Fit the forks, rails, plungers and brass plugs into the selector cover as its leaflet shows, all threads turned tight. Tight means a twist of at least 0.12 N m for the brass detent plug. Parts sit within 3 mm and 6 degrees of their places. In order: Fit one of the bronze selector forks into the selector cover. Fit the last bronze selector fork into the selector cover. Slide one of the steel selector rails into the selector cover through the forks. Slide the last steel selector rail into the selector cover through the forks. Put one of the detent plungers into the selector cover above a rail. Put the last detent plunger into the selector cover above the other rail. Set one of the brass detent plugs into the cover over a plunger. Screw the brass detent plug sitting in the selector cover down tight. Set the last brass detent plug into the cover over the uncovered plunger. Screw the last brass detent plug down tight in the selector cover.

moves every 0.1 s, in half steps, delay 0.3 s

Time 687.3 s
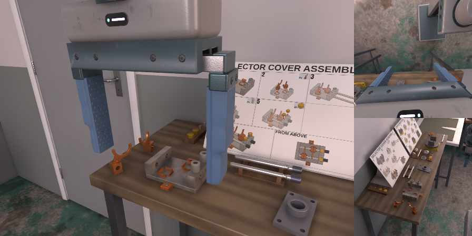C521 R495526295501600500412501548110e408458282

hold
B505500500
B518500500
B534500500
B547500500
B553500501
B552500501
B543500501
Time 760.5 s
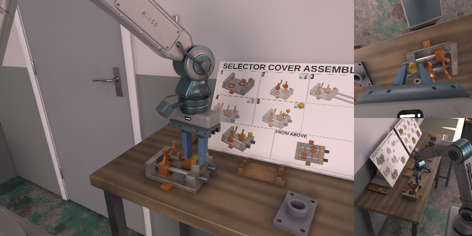C521 R510574373501600501418500557032e444465342

R500500500500378500500
R500500500500376500500
R500500500500376500500
R500500500500376500500
R500500500500378498500
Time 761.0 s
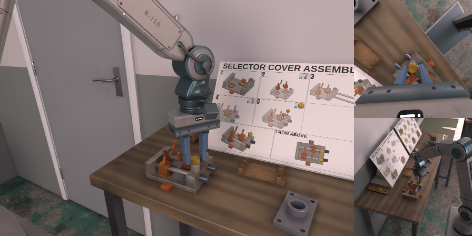C521 R510574373501600501412501452032e446465338

R500500500500378498500
R500500500500382500500e504500491
R500500500500404500500
R500500500500432500468
R500500498500464500500
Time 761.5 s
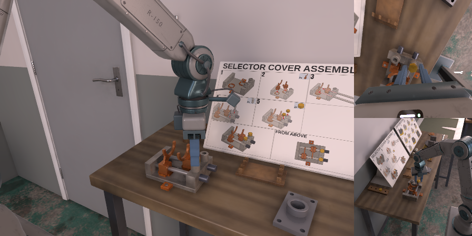C521 R510574373501600501504501400032e448465334

R500500500
hold
hold
hold
R500500500500530500500
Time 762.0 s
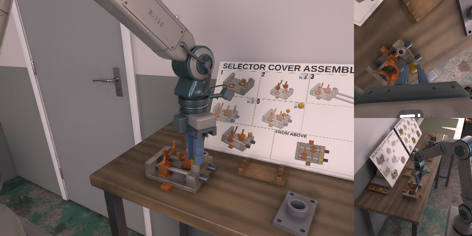C521 R510574373501600501545500411021e449465333

R500500500500564500500
R500500500500592500500
R500500500500608500500
R500500500500616500500
R500500500500618500500
R500500498500618500500
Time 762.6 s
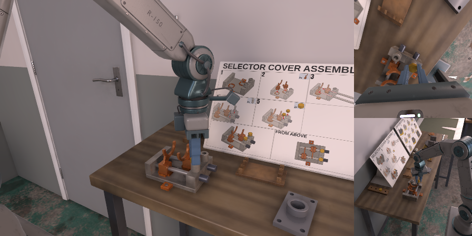C521 R510574373501600501497501400021e448465334

R500500498500618500500
R500500498500618500500
R498500498500618500500
R498500498500618500500
R498500498500618500500
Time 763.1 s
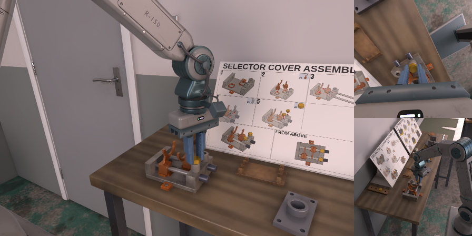C521 R510574373501600501407501464021e446465339

R498500498500618500500
R498500498500618500500
R498500498500618500500
R498500498500618500500
R496500497500618500500
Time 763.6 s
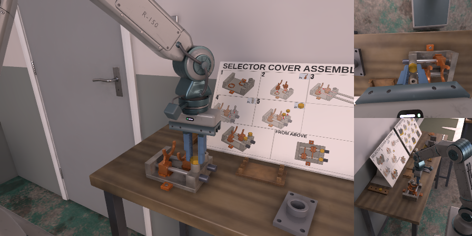C521 R510574373501600500423501564021e444465343

R496500497500618500500
R496500497502618500500
R496500499500618500500
R498498500500618500500
R498498500502618500500
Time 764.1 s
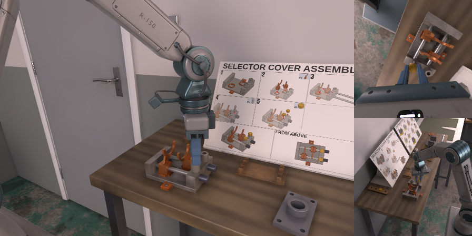C521 R510574373501600501508499600021e442465346

R498498500502618500500
R498498500502618500500
R498498500502618500500
R500498500502618500500
R500498500502618500500e482512535
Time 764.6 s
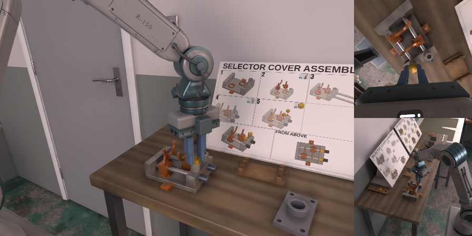C521 R510574373501600500591499541021e439466352

R500498500500616500500
R500498500500606500500
R500496500500594500500
R502496500500578500500
R502496500500564498500
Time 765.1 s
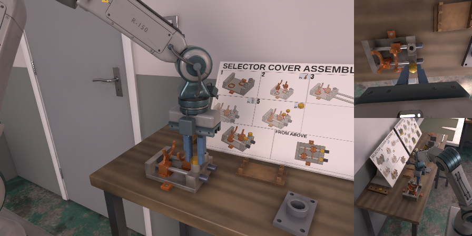C521 R510574373501600501581500441021e435469360

R502496500500552498500
R502496500500544500500
R500496500500530500500e492508519
hold
hold
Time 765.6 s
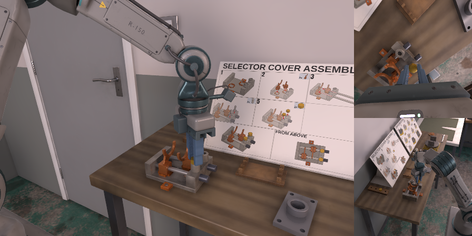C521 R510575373501600501535500406022e432472367

hold
hold
hold
R500494498
hold
hold
R498494498500504500510
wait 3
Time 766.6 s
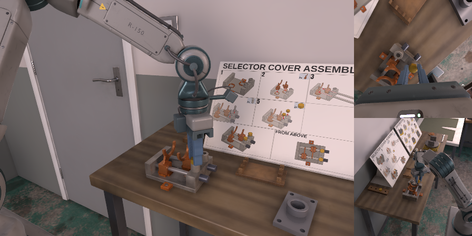C521 R510574373501600501527500404033e432473369

hold
R500500500
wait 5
R500502500
hold
hold
hold
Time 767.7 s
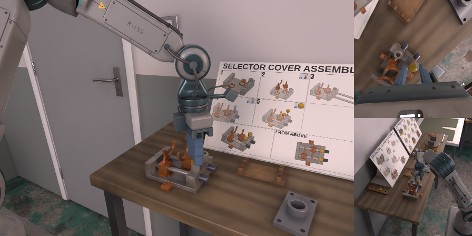C521 R510574373501600501526500403033e431473369

R500482500e491502506
R501462504500496500500e480502508
R500444518500482500500e478494495
R501436533500462500500e486486481
R505448554500438500500
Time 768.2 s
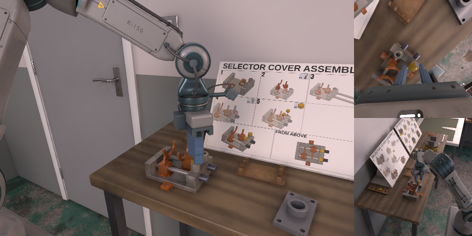C521 R510572373501600501526500403033e431473369

R504468570500420500500
R504488578500412500500
R506498579500410500500
R506504579500410500500
R506508579500410500500
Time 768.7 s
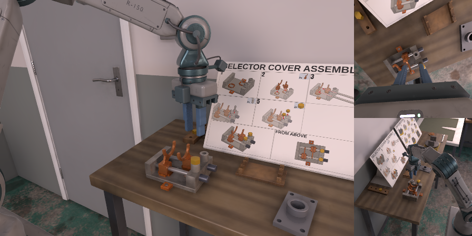C521 R511560386501600501569500427033e428471367

R504510578500410500500
R504512578500410500500
R504512578500410500500
R504510578500410500500
R506510577500410498500
